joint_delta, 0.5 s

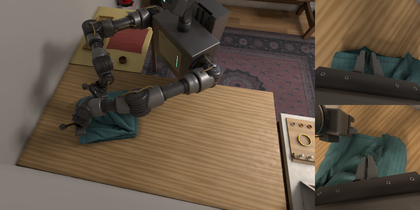R joints 99 6 -91 92 -82 -31 -14, 640 -16 125, 65 6 -76, 13 -99 3, 5. L joints 98 -1 -117 40 -48 19 -56, 778 47 65, 40 -27 -88, -37 -92 11, 14. Torso joints 608. Base. Camera 553 583 1016, -22 -40 -89, -85 53 -3

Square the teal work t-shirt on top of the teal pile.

R500501500500500500500495 L495498526517499499523500 B500500500
